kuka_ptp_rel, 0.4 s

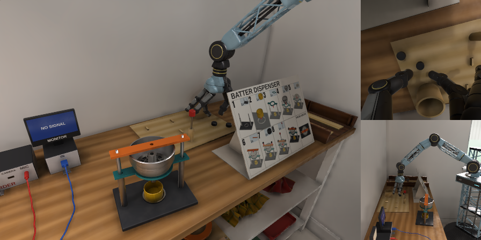R joints 59 58 29 84 -33 47 -58, 643 -502 78, 0 1 -100, 78 63 1, 37, tips 0 -31 176, 30 125 156, 0 29 178, -30 125 157. Torso joints 547. Camera 465 406 520, 32 -82 -47, -93 -37 2

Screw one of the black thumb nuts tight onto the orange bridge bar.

PTP_REL {A1 -0.49, A2 1.56, A3 -0.87, A4 -0.23, A5 -0.52, A6 -1.47, A7 0.28}
GRIP(37.4)
